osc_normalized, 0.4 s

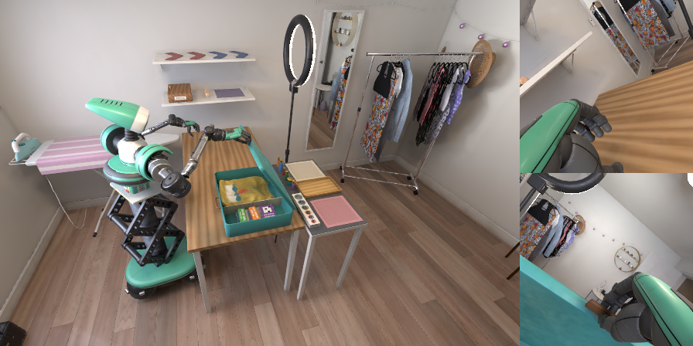R 436 -498 1243, 52 -36 -78, 64 -45 63, 2, tips 15 48 123, 21 65 125, 4 66 124, -13 65 122, -28 65 109. L 570 147 1046, 31 -2 -95, -95 3 -31, 44, tips 15 -17 124, 21 -76 125, 4 -77 125, -13 -77 121, -27 -79 109. Base. Camera -473 -1311 1895, 64 50 -58, 62 -78 2

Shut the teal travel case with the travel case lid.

[-0.003, -0.002, -0.007, -0.006, -0.008, 0.001, 1.00, 0.000, 0.000, 0.000, -0.001, -0.007, -0.006, 0.000, -0.008, 0.001, 0.000, 0.000, 0.000, 0.000, -0.007, 0.000, 0.000, 0.000, 0.000, 0.000, 0.000, 0.000, 0.07, 0.000, 0.000, 0.000, 0.000, 0.000, 0.000, 0.000, 0.000, 0.000, 0.000, 0.000, 0.000, 0.000, 0.000, 0.000, 0.000, 0.000, 0.000]
